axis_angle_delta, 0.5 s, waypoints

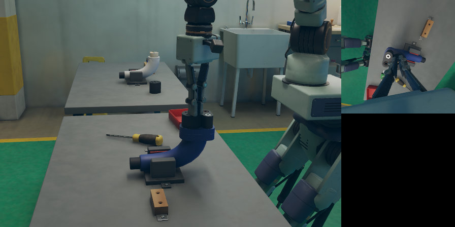R 453 248 191, 0 -1 -100, 83 55 0, 8. Base. Camera 662 1175 476, -15 -94 -30, -99 15 2

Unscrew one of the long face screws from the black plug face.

position: -0.1 -0.1 -0.1; rotation: 0.00 0.01 1.00 65.9; gripper: 0.0
base: 0.0 0.0 0.0
